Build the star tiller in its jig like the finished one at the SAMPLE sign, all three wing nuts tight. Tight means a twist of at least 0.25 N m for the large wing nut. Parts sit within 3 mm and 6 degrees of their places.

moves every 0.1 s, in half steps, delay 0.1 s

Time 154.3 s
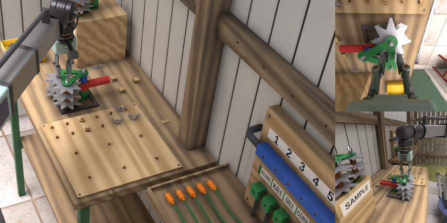C538 R439768640498600501415498447026e434712615

R559472468500404500500
R570476461501386498500
R576482457501376498500
R576490457501372498500
R578500458499372497500
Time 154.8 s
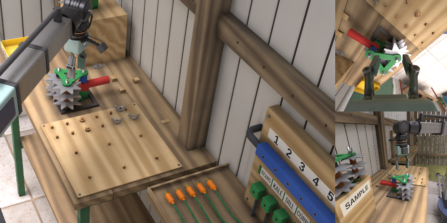C538 R452762633498600500472499404055e444707610

R578516458499370497500
R578532458501370498500
R579548457500370500500
R578560458500370500500
R578568458500370500500
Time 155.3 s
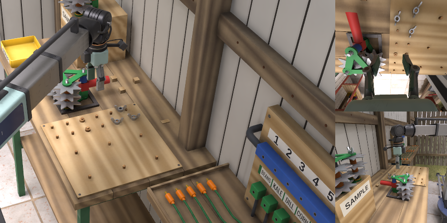C538 R468768624500600499560500420055e457711602

R576570457500372500500
R572566460500380500500
R563558464503392499500
R548544474503416499500
R533530482500442500500
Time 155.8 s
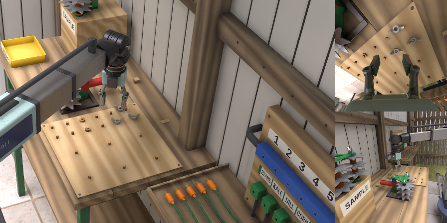C538 R483781616500600500600500494055e470723595

R517516489500468500500
hold
hold
R500500500
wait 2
R500510500
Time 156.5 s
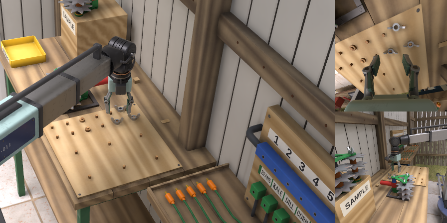C538 R487784614500600500599500514055e474726592

R498520499500502500500
R497536501
R497546501
R497546501500502500500
R498538499
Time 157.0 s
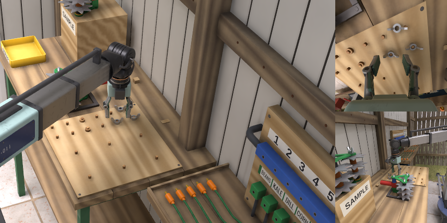C538 R486790614500600500599500513055e474730592

R500522500
hold
hold
R500500500500500500474
hold
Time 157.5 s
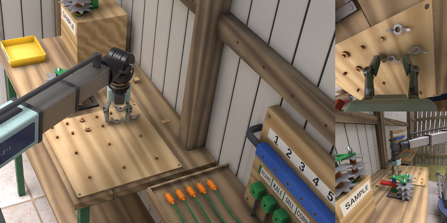C538 R486794614500600500599500512055e474734592

hold
hold
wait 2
R500484500
R498466499500498500500
R492444502500490500500
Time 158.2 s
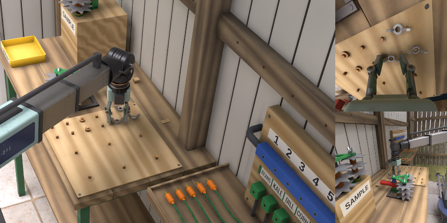C538 R486794614500600500599500512042e474734592

R482430508500478500500
R464432516500456500500
R449442522498438499500
R438452525500426500500
R433456527500420500500
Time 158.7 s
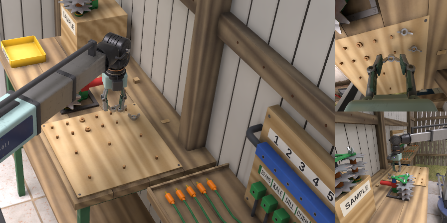C538 R481781616500600500594500533042e469723594

R433456527500420500500
R432456529500418500500
R432456529500420500500
R432456529499418502500
R432456529499418502500
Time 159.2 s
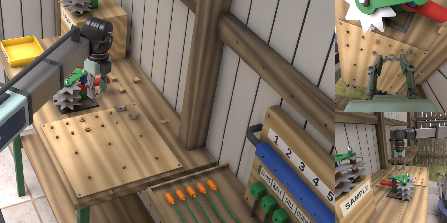C538 R467772622500600500561500580042e457715599

R433460530499418502500
R433466530500420500500
R433474527500420500500
R433484527500420500500
R437492527500422500500
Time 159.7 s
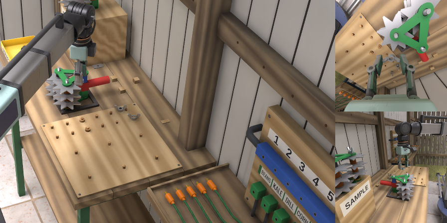C538 R453763628500600499506501600042e445708604

R448496524501436503500
R462498515501454503500
R477500508500474500500
R489500503500488500500
hold
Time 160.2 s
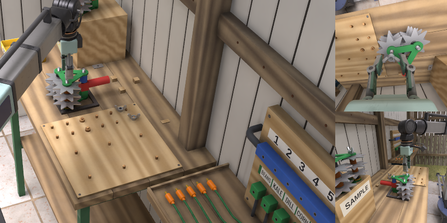C538 R443762632500600500464500593042e436707608

hold
hold
R502508501
R502514501
R502520501
R500522500
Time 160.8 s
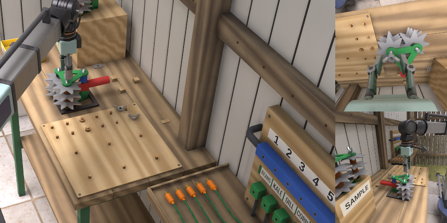C538 R442763632500600500462500593042e436708608

R500522500
R500518500
R500512500
hold
hold
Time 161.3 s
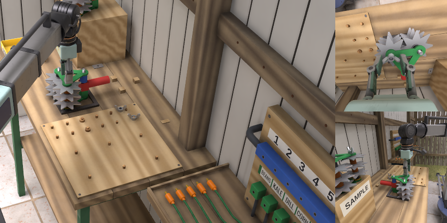C538 R442767632500600500462500593042e436711608

R500502500500548500508
R499502502500596500500
R501502503500632500500
R501502503500644500500
R501502503500646500500
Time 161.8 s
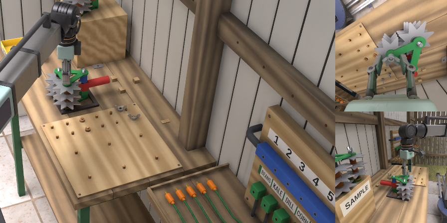C538 R442768632500600500503500600042e436712608

R501502503500648500500
R502502501500648500500
R502502501500648500500
R502502501500648500500
R502502501500648500500
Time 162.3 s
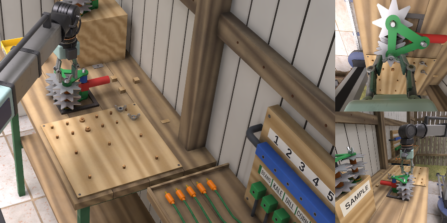C538 R442768632500600500589500546042e436712608

R502502501500650500500
R502502501500650500500
R502502501500648500500
R500502500500648500500
R500502500500648500500
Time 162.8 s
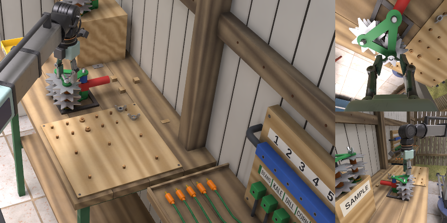C538 R442768632500600500583500444042e436712608

R500502500500648500500
R500502500500648500500
R500502500500648500500
R500502500500648500500
R500502500500648500500
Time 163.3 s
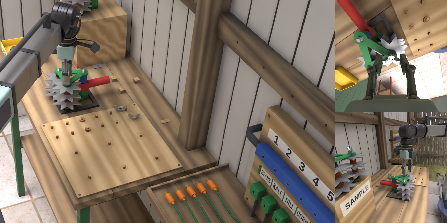C538 R443768632500600500491500400042e436712608

R500502500500648500500
R500502500500650500500
R500502500500650500500
R500502500500642500510
R500502500500600500508
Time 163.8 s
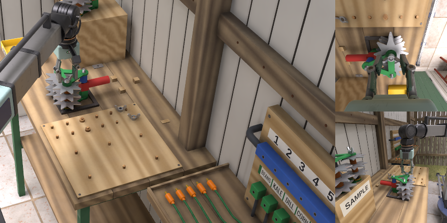C538 R442768632500600500408500461042e436712608

R500502500500554500500
R500500500
R500498500500496500500
R500498500500452500500
R500498500500404500500
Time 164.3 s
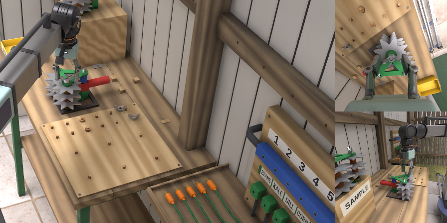C538 R442768632500600500400500503051e436712608

R500500500500368500500
R499500502500354500500
R499500502500350500500
R499498502500348500500
R500498500500348500500
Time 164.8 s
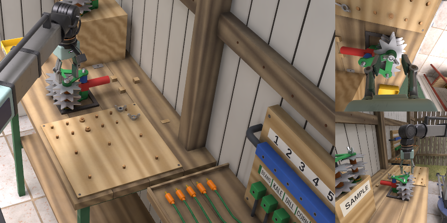C538 R442768632500600500432500427051e436712608

R500498500500348500500
R500498500500348500500
R500498500500348500500
R500500500500348500500
R500500500500348500500
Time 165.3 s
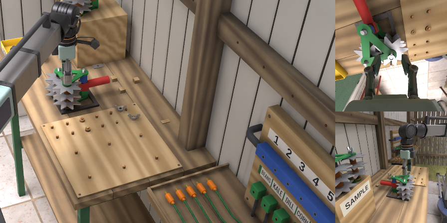C538 R442767632500600500534500406051e436712608

R500500500500348500500
R500498500500348500500
R500498500500348500500
R500498500498348499500
R500498500498348499500
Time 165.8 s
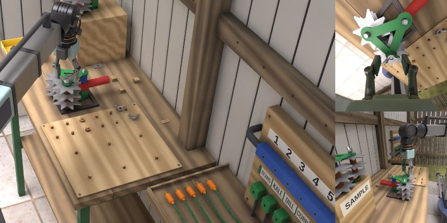C538 R442767632500600500599500488051e436711608

R500500500500356500461
R500500500500398500500
R500500500500444500500
hold
hold
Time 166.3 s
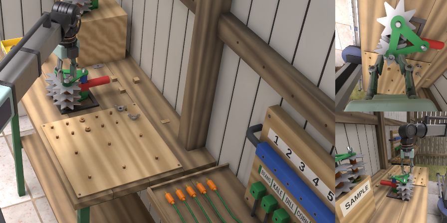C538 R442767632500600500573500568026e436711608

hold
hold
hold
R500500500500550500500
R500500500500598500500
R500500500500636500500
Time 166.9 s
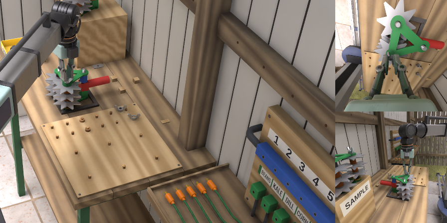C538 R442767632500600500580500560012e436711608

R500500500500648500500
R500500500500650500500
R500500500500652500500
R500500500500652500500
R500500500500652500500
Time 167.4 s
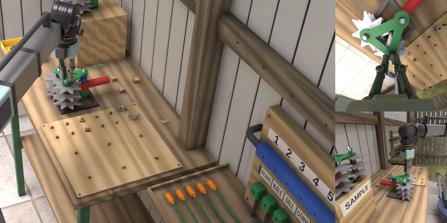C538 R442767632500600500591500460012e436711608

R500500500500652500500
R500500500500652500500
R500500500500652500500
R500500500500652500500
R499500502500654500500
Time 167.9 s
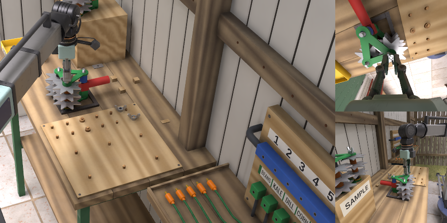C538 R442767632500600500506500400012e436711608

R499500502500654500500
R499500502501652498500
R499500502501652498500
R499500502501652498500
R500500500502644501539
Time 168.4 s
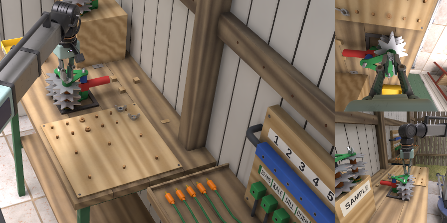C538 R442767632500600500414500450012e436711608

R500500500502604501500
hold
R500500500500520500500
hold
hold
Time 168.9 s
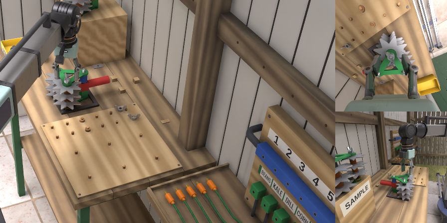C538 R442767632500600500400500504051e436711608

R500500500500492500500
R500500500500450500500
R500500500500402500500
R500500500500366500500
R500500500500350500500
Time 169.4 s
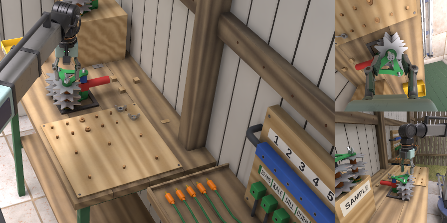C538 R442767632500600500404500471051e436711608

R500500500500346500500
R500500500500346500500
R500500500500346500500
R500500500500344500500
R500500500500344500500
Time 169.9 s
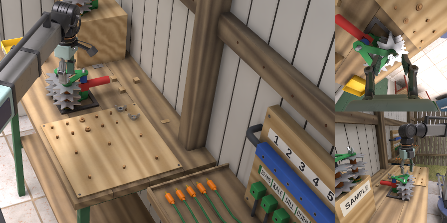C538 R442767632500600500482500402051e436711608

R500500500500344500500
R500500500500344500500
R500500500500344500500
R500500500500346500500
R500500500500346500500
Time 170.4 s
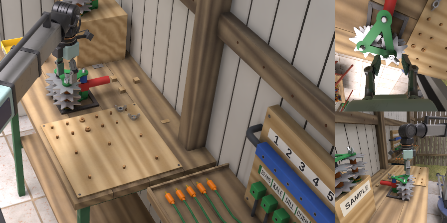C538 R442767632500600500582500442051e436711608

R500500500500346500500
R500500500500344500500
R500500500500344500500
R500500500500344500500
R500500500500344500500
